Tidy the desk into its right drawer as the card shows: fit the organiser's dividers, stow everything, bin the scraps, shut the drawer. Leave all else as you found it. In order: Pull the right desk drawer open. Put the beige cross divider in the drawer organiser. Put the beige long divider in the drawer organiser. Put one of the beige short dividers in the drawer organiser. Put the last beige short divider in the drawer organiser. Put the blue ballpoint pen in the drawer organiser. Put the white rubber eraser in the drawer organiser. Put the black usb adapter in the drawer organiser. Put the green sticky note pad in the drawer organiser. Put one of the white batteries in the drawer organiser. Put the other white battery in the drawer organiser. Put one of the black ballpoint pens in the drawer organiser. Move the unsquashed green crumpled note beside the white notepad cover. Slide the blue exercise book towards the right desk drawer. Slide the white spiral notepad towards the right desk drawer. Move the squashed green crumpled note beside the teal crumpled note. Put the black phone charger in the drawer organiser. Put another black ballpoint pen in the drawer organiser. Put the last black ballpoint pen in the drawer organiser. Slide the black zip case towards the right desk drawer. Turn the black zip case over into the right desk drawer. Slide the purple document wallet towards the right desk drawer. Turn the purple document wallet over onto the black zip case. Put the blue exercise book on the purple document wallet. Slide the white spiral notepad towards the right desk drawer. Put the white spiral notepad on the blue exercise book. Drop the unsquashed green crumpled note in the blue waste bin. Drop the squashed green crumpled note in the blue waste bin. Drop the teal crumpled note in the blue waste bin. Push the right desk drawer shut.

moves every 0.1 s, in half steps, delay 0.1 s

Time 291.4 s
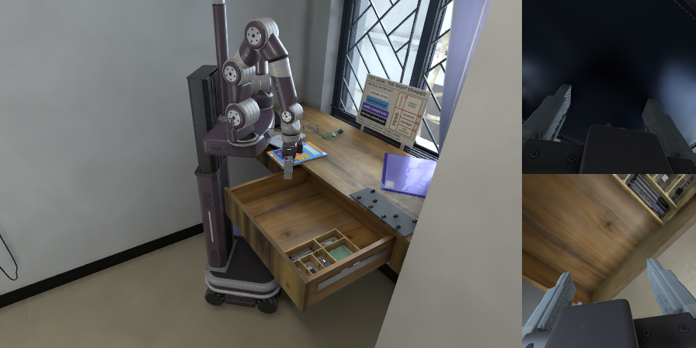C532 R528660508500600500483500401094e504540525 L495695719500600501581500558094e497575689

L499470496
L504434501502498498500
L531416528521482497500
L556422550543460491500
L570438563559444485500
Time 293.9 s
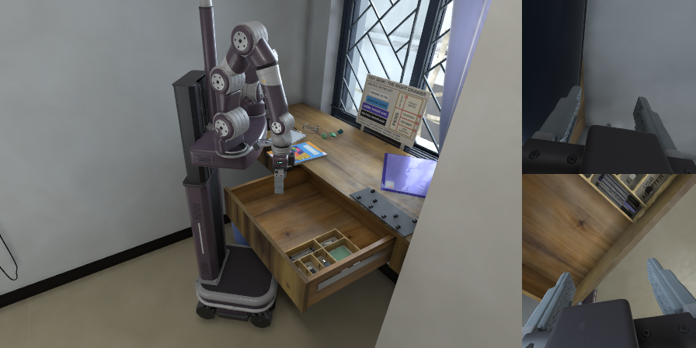C532 R517660483500600500483500401094e494540503 L496668705477521595495402521069e511587652

B486441501
B487445501
B489454500
B492465500
B495477500
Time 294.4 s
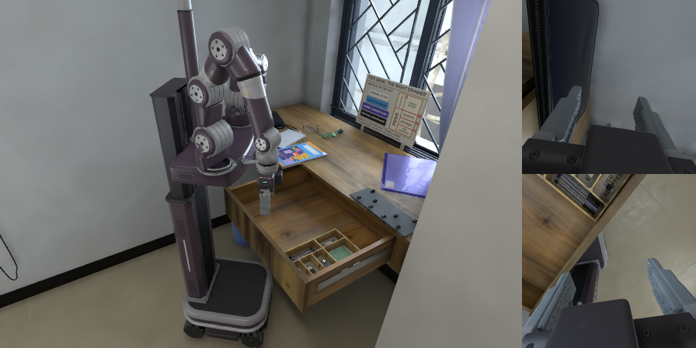C532 R506660455500600500484500401094e482540475 L484668678477521595495402520069e498588624

B498490500
hold
hold
hold
hold
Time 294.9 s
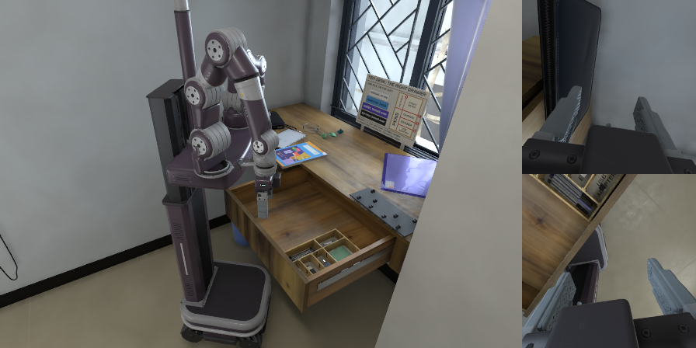C532 R505660453500600500484500401094e480540469 L483668676477521595495402521069e496588619

hold
L501544515
L505594532
L501620531
L498614518500502500500
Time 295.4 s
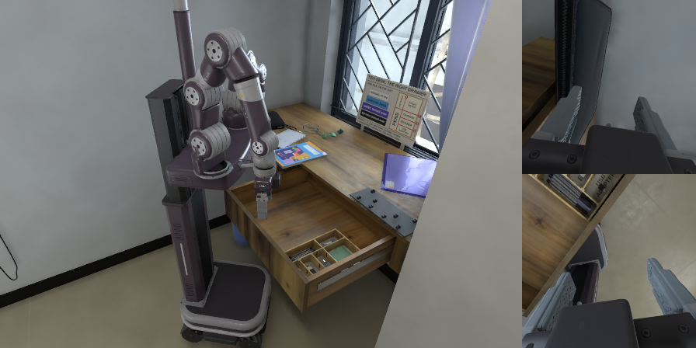C532 R505660452500600500484500401094e480540469 L483681679477521595495402520069e497597622

L497570503
L499524496
hold
L499498496
hold
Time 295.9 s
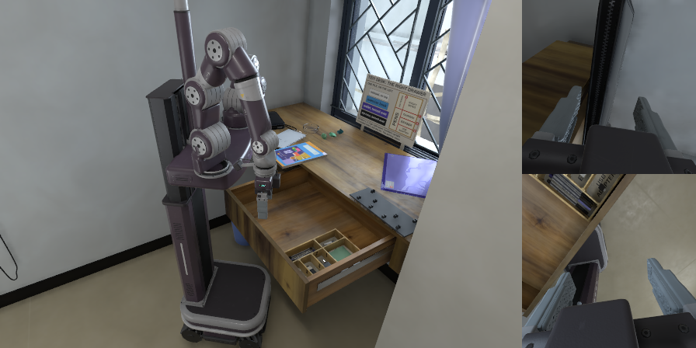C532 R505660452500600500484500401094e480540469 L483693681478520595495402520069e497613625

hold
L500508527500498500500
L499516549
L494518552500498500500
L489514547
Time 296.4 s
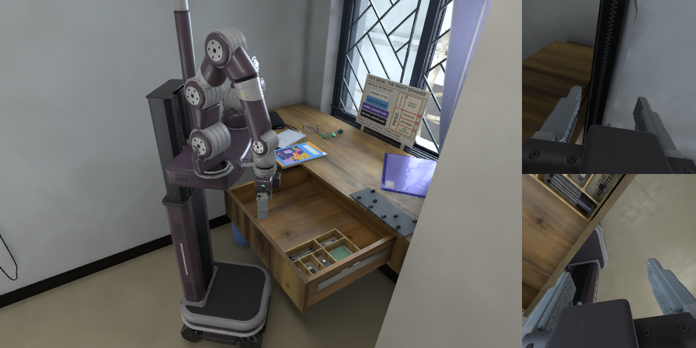C532 R505660453500600500484500401094e480540469 L483695688477520595495402520069e496615627

L490510545
L488508542
L489508541
L488508542
L488508544
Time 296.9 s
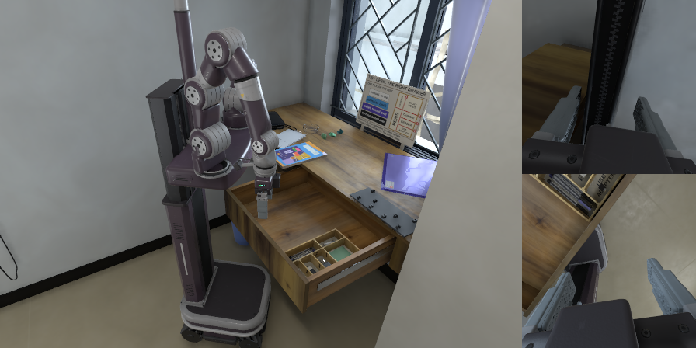C532 R505660453500600500484500401094e480540469 L480698700476520595495402520069e492619632

L489506539498500500485
L493492523
L498476508500500500491
L500472500
L500476498500500500492
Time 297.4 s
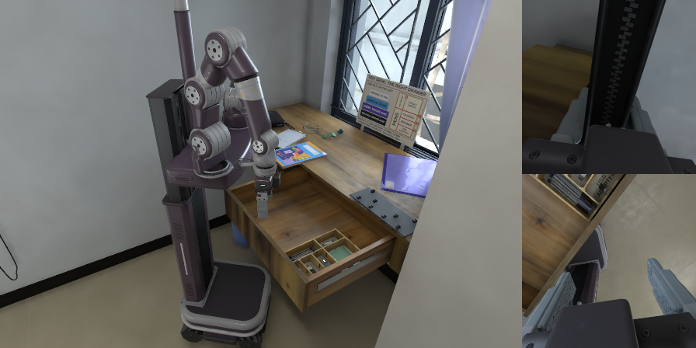C532 R505660453500600500484500401094e480540469 L478697707476521595495402520046e489619634

L500478498
L498480500498500500490
L498478502500500500490
L498484500498500500490
L500490498496500499490
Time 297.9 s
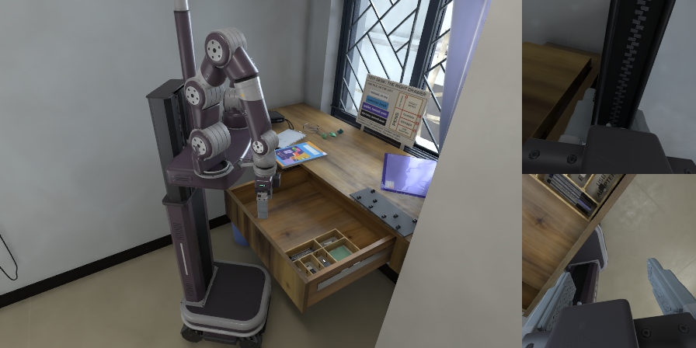C532 R505660453500600500484500401094e480540469 L478692707476519595496402519036e489615634

L500494500498500500490
hold
hold
hold
L498470500494500499500
L498446502490500498500
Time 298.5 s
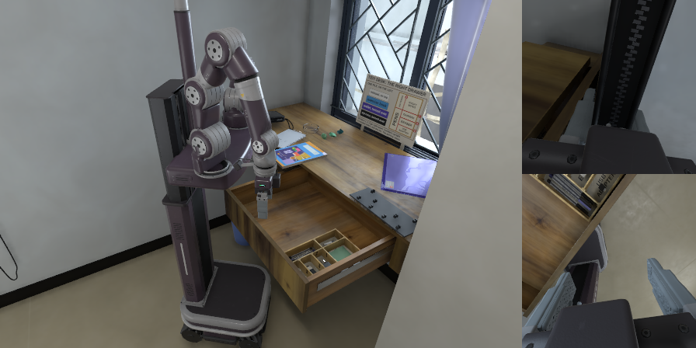C532 R505660453500600500484500401094e480540469 L478691707476520595495402520036e489613634

L495430503493500496500
L495428505497498495500
L495426505497498495500
L497432505497500497500
L497456503500500498500
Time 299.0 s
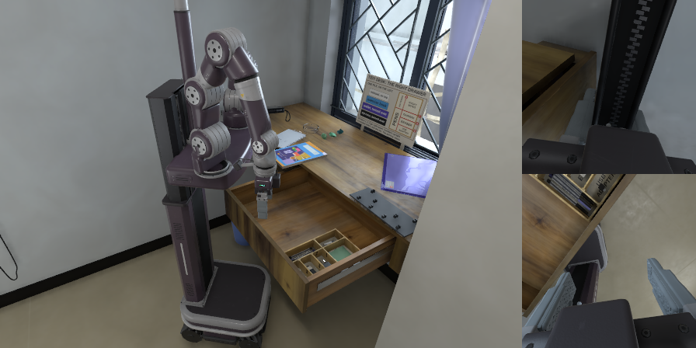C532 R505660453500600500484500401094e480540469 L477676708477531592493405530036e487594631

hold
hold
hold
hold
hold
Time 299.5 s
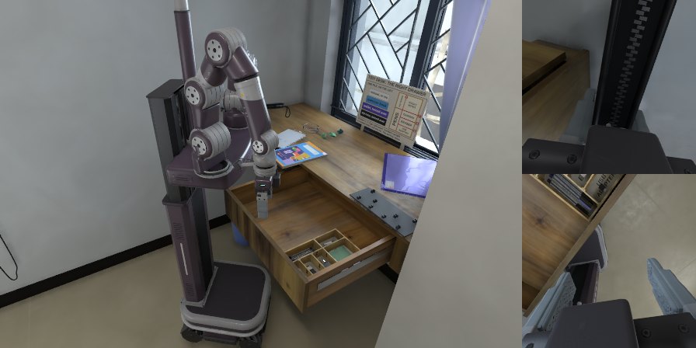C532 R505660453500600500484500401094e480540469 L477671709477532592493405531036e486589629

B501495498
B502485495
B503474492
B504463489
L500488490505500497500 B505454486
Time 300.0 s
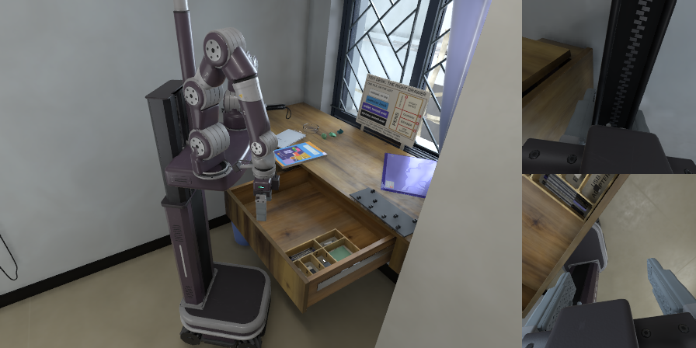C532 R503660448500600499482499402094e479540463 L479672704478532592493405531036e487589623

B505446483
L500496498 B506439481
B506435480
B507433480
B507433479
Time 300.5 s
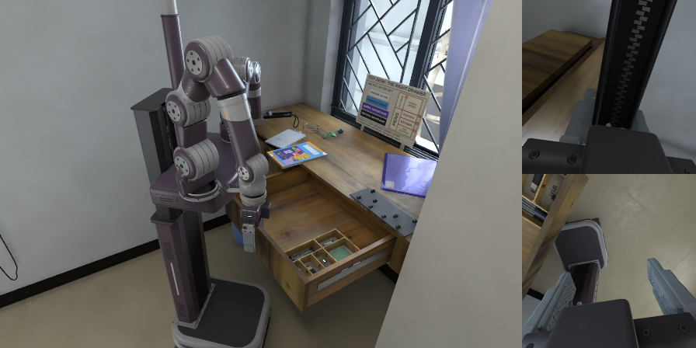C532 R496660414500600500476500403094e472540432 L487671672484531594495405531036e491589592

B506435480
B506438481
B506445483
B505452485
B504462488
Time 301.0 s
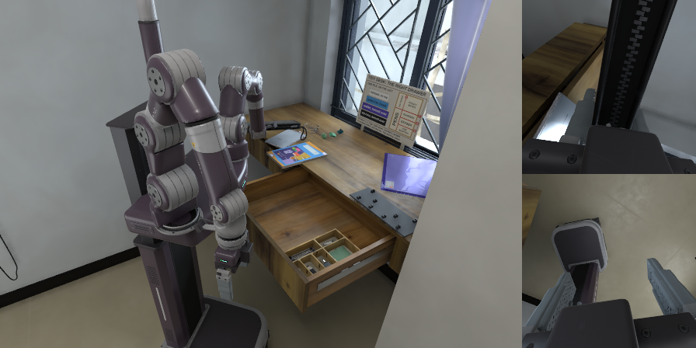C532 R484660378500600500469500405094e462540398 L494671635491531595497405531036e492589556

B503472491
L501500504502500498500 B501484495
hold
hold
hold
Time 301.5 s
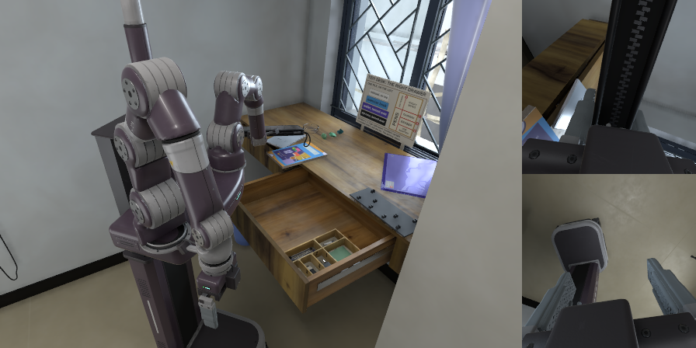C532 R479660364500600500467500406094e457540385 L496670621493531595498405531036e492589542

hold
hold
L497492493
hold
hold
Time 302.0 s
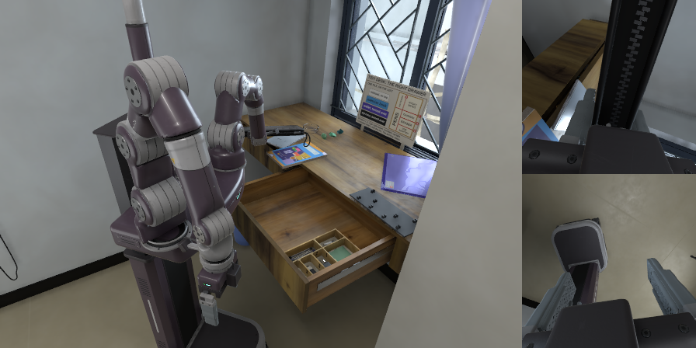C532 R479660365500600500467500406094e457540386 L496671622493531595498405531036e492589542

hold
hold
hold
hold
hold
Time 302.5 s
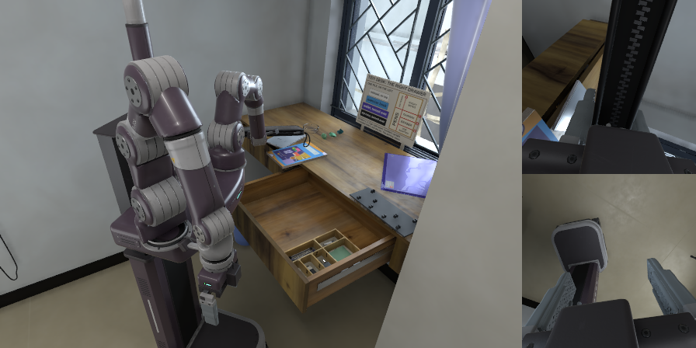C532 R479660365500600500467500406094e457540386 L496671622493531595498405531036e492589542

L506456493502498498500
L514416485
L522398476497498503500
L528402467490498510500
L533406462482502516500
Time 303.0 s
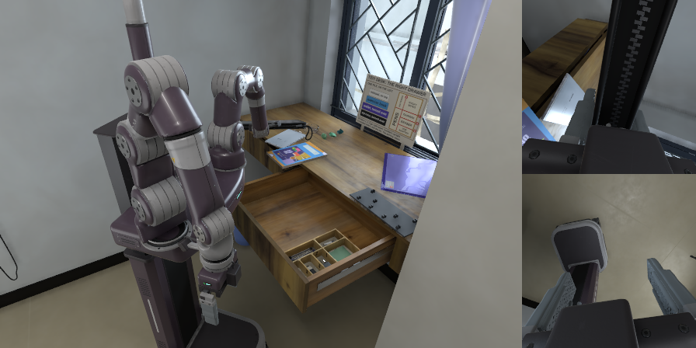C532 R479660365500600500467500406094e457540386 L498658619491533594500406533036e492577536

L536414459476506523500
L538420451471512528500
L542426444468516532500
L544432440466520533500
L545438436466524533500
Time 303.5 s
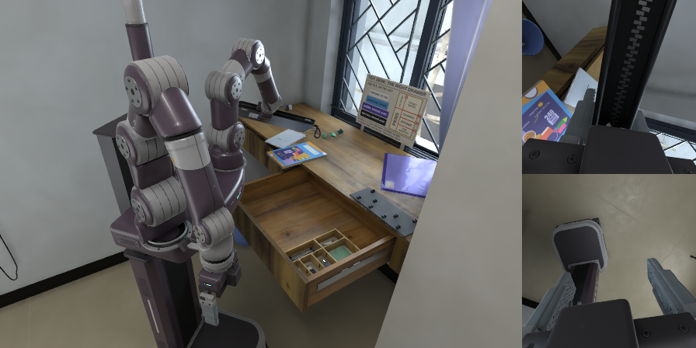C532 R479660365500600500467500406094e457540386 L507638607486555583526422556036e493553521

L545450436468528532500
L545460436469530530500
L546472433469534530500
L546482433471536528500
L544490432473538529500
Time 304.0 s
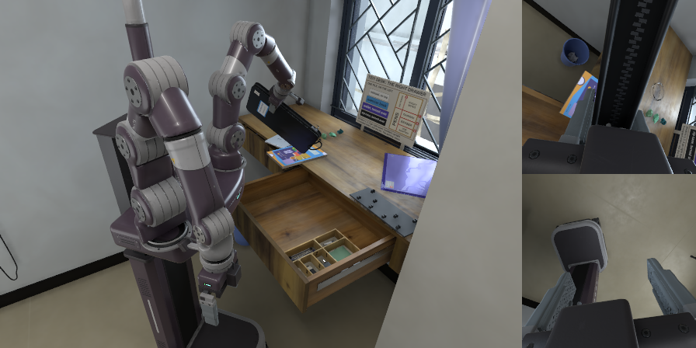C532 R479660365500600500467500406094e457540386 L519627590484575564564458564036e493541511

L544496434475540529500
L542498434477544530500
L539498435479544528500
L537496439483544529500
L535498438485546529500
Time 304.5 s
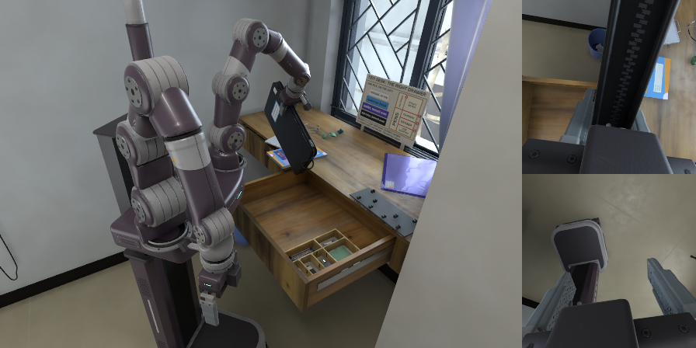C532 R479660365500600500467500406094e457540386 L530626572483584552592495539036e495539507

L534498442487546530500
L529500445490546533500
L526506450496546536500
L523514452495544538500
L520524455497542540500
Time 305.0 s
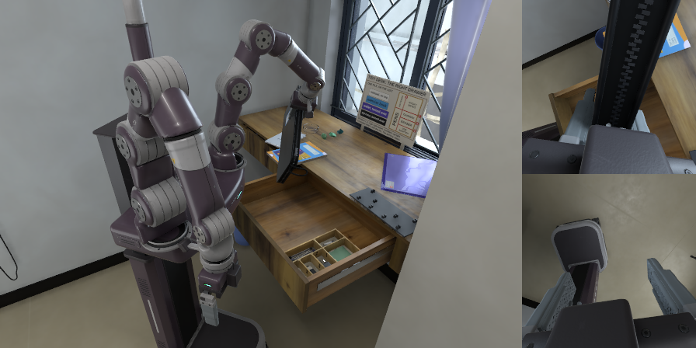C532 R479660365500600500467500406094e457540386 L539627558478583552596528496036e501540503

L516536458499540541500
L513552462500540543500
L510562463502536546500
L506574464501534548500
L506582466501530548500
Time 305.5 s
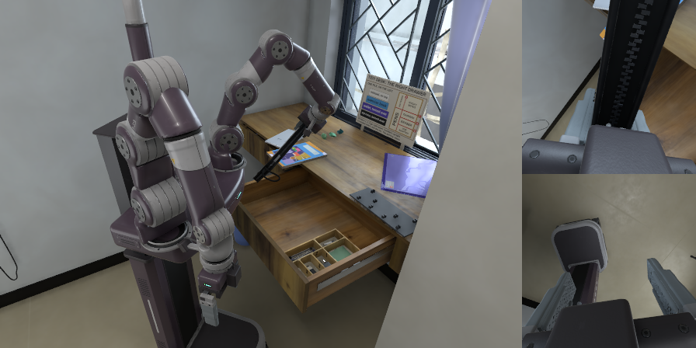C532 R479660365500600500467500406094e457540386 L544639547468571562569562464036e516547500

L500590473504526546500
L498592481505522542500
L496592489504514530500
L495588495503508521500
L494554499
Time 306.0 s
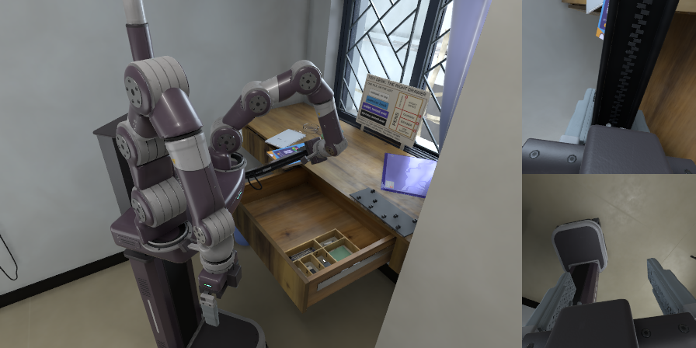C532 R479660365500600500467500406094e457540386 L545663541459555573532583455036e538570496

L494518499
L496496499500500502500
hold
hold
L498496498501500504500
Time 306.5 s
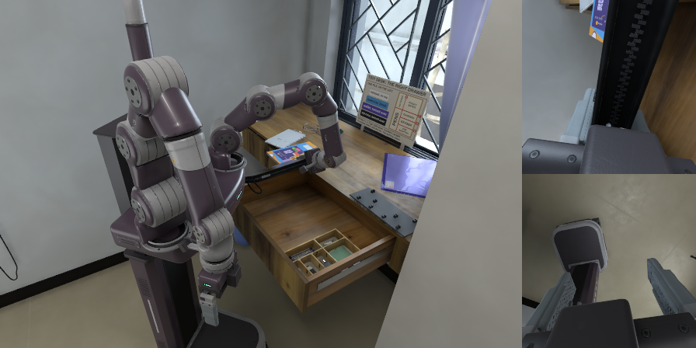C532 R479660365500600500467500406094e457540386 L544670541458553573528585455036e542576496

hold
L496496499
hold
hold
hold
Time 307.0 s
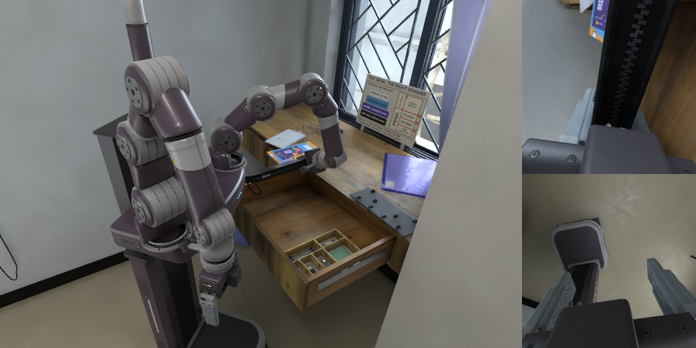C532 R479660365500600500467500406094e457540386 L545670541458553573527585455036e542577496

hold
hold
hold
hold
L496496499499500504500
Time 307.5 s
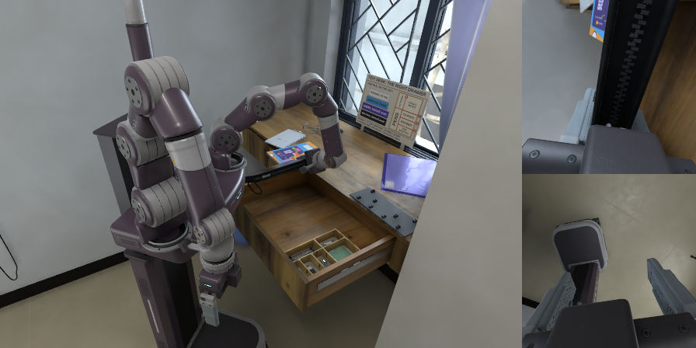C532 R479660365500600500467500406094e457540386 L545670541458553573527585455036e542577496

hold
L498496500502500502500
L499512494502496502500
L501536488499494506500
L500560490
